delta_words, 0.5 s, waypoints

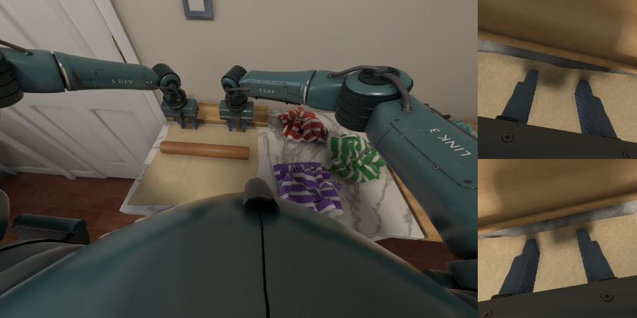R -6 434 458, 1 99 17, 100 0 -8, 42. L -196 434 473, 2 98 18, 100 -1 -8, 41. Base. Head 6 54. Camera 1288, 0 81 58, 100 0 0

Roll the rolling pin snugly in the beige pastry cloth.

R left 6 down 3 tipaway 0 close 9 L right 5 down 3 near 1 tipaway 0 close 11 B500500500 E500500
